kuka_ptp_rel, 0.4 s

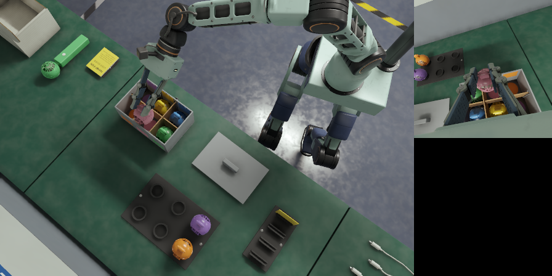R joints 46 34 -34 87 -103 -57 -95, 420 -570 198, 73 -23 -65, -30 -95 0, 27. Torso joints 238. Base. Camera 724 -253 1083, -30 -11 -95, -34 94 0

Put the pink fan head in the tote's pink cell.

PTP_REL {A1 1.15, A2 0.40, A3 -0.06, A4 -0.15, A5 0.27, A6 -0.89, A7 -0.90}
GRIP(22.2)
